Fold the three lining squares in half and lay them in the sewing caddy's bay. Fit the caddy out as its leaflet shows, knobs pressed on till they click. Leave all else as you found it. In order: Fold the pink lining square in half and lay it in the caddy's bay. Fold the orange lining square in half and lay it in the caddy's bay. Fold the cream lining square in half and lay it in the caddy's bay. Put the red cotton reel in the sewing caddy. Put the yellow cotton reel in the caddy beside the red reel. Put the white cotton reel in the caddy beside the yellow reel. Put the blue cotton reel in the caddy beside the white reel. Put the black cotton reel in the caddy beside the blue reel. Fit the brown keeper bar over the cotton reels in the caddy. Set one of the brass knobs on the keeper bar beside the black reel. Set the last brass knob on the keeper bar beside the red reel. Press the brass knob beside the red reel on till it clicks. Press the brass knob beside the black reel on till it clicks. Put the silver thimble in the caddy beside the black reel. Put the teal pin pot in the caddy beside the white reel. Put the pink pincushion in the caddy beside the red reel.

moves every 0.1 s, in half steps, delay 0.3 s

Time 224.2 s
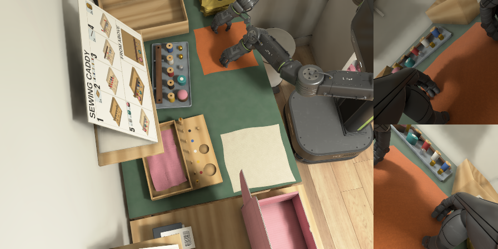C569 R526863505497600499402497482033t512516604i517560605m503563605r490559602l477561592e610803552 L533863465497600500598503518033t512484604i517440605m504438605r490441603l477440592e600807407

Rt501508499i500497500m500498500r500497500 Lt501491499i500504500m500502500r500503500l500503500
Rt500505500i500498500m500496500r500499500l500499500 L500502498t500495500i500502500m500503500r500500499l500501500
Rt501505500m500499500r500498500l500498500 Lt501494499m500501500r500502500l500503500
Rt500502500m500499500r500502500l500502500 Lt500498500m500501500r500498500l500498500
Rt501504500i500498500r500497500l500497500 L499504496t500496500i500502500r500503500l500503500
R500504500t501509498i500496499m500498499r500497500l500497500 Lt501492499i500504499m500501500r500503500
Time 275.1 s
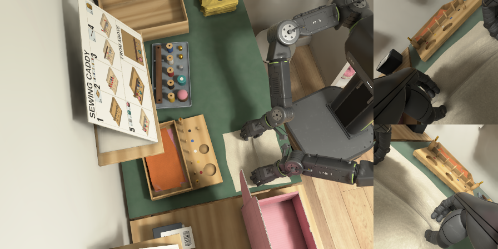C569 R552863372498600499402498483023t513524604i517559605m504561605r489559603l477560591e577789447 L558863332499600500598501518024t513476603i517439605m503439605r489442602l476441592e649791318

R502506502500500502500 Lt500494499i500507499m500503500r500503500l500502500
Rt501508498 L502506502500500500500t500496499i500507499l500503500
Rt501505499i500497500m500497500r500498499l500498500
Rt500503499 L504504503t500498499i500506499m500502500r500502500l501503500
Rt500503499i500497499m500497500r500498500l500497500 Lt500498499m500502500
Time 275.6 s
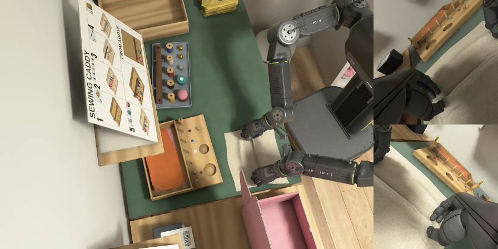C569 R552863372498600499402498483010t513533602i517553604m504558604r489554603l477556591e577789447 L558863332498600500598502518011t514466602i517443605m504442605r489445602l476443592e650791317

Ri500497499r500498500 Lr500502500
Lt500498500m500502500l500501500
Rt500501500
hold
Ri500499500m500497500r500499500 Lt500498500i500504500m500501500r500501500l500501500
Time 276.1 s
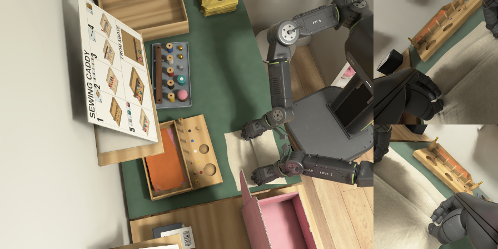C569 R552863372497600499402497483005t514536601i517550604m504557604r489552602l476553591e577789447 L558863332498600500598502518007t514465601i518446604m504445604r489448602l477446592e650791317

Rt500501500l500499500 Lm500501500
Li500504499m500501500r500502500l500502500
Rr500499500 Lt499500500m500501500
Rt500500501r500498500 Lt499501500i500503499r500502500l500502500
Rt499497501i500500501 Lt499503501i500501500
Rt499496501i500501500m500499500l501499500 Lt499503501
Rt499496501i500501500 Lt499504502i500500501m500499501
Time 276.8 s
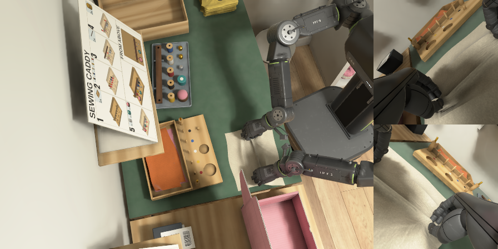C569 R552863372497600499402497483004t514536601i517550604m504556604r489551602l476552591e577789447 L558863332498600500598502518005t514464602i518448604m504446604r489450603l477448592e650791317

Rt499496501
Rt499496502i500502501l500499500 Lt500503501
Lr500501500l500501500
Lm499500500
Rt500496501
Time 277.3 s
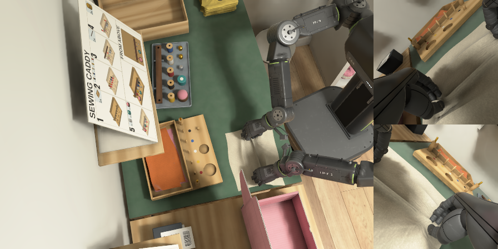C569 R552863372497600499402497483007t513533602i517551604m504556604r489550602l477551591e577789447 L558863332498600500598502518008t513468603i518448605m504446605r489451602l477449592e650791317

Rr500499500
Rt500498500i500501500m500499500 Lt500499500i500501500m500501500
R502504502t500503499i500498500m500497500 Lt500494499i500503499m501502500
Rt500506498i500496499 Lt501491497i500505498m501503499
Lt501491497i500506498r500501500
Rm500497499 Ll500501500
L504502501
Rr500499500
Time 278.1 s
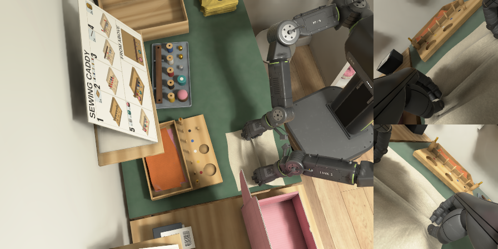C569 R552863372497600499402497483004t513535602i517549604m504555605r489549602l477550591e577789447 L558863332498600500598502518003t514464603i518449604m504448604r489452602l477450592e650791317

Rt501505499
L502504502
Ri500497499l500499500
Rm500497500
Rr500499500
Ri500496499
Rl500499500
Rt501505498 L502502500
Rr500499500
hold
R501502504
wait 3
L502500502
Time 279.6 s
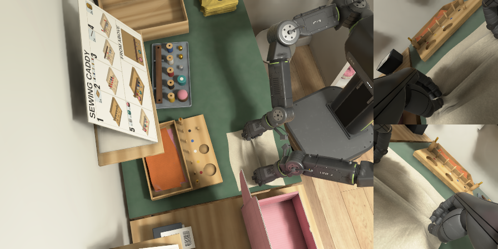C569 R552863372497600499402497482002t513536602i518549604m504553605r489547602l477549591e577789447 L558863332498600500598502518001t514463602i518450604m504449604r489452603l477451592e650791317

R502500502 L502498502
R502496502 L502496502
R502494502 L502492502
R499490504m500497499 L502490502m500501500
R499488504 L502488502
R502484502 L502484502
R502482502 L502482502
R502478502i500496499 L502478500
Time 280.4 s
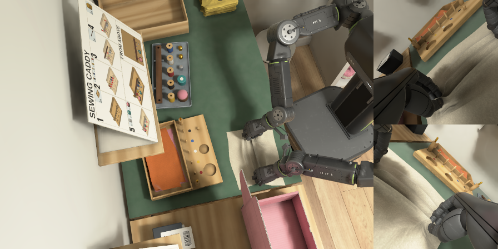C569 R552862372498600499402498483001t513536602i518548604m504552605r489547602l477549591e577788447 L558862332498600500598502518000t514463602i518451604m504449604r489452603l477451592e650791317

R502476502 L502476500
R502476502 L502474502
R502474502t500506498 L502474502
R502472502l500499500 L502472502
R500470502 L502470502
